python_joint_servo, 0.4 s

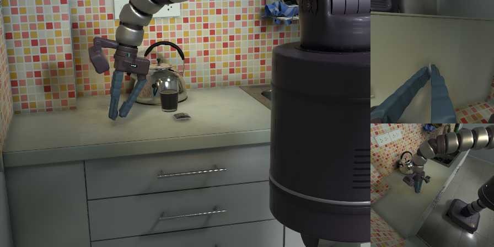R joints -8 32 -13 2 10 24 25, 639 409 886, -3 24 -97, -13 96 24, 8. Torso joints 342. Camera -995 530 1340, 94 -19 -29, -21 -98 -3
arm.servo_j([-0.144, 0.561, -0.233, 0.027, 0.169, 0.417, 0.430])
arm.gripper.move(0.008)
torso.move(0.342)

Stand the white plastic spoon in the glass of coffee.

arm.servo_j([-0.216, 0.568, -0.180, 0.009, 0.191, 0.457, 0.103])
arm.gripper.move(0.000)
torso.move(0.341)
